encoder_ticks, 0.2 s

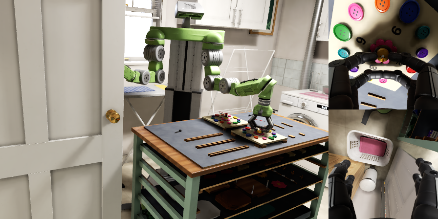R joints 20 -13 94 37 75 -165 -5, 477 -338 80, 0 0 -100, 49 87 0, 126, tips 18 -74 147, 18 74 147, -18 74 147, -18 -74 147. L joints 37 19 65 25 54 -145 93, 483 520 44, -6 2 -100, -28 -96 0, 17, tips 19 15 130, 18 -18 130, -18 -6 126, -18 6 126. Torso joints 686. Base. Camera 1946 340 522, -94 -22 -27, -25 97 6
2273,1899,3120,2473,2906,170,1992,126,18,-74,147,18,74,147,-18,74,147,-18,-74,147,2471,2259,2791,2337,2667,399,3105,17,19,15,130,18,-18,130,-18,-6,126,-18,6,126,686,0,0,2048

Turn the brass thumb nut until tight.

2272,1901,3119,2472,2905,170,1992,126,18,-74,147,18,74,147,-18,74,147,-18,-74,147,2471,2275,2712,2427,2669,384,2754,2,19,3,123,18,3,118,-18,2,121,-18,-2,120,685,0,0,2048
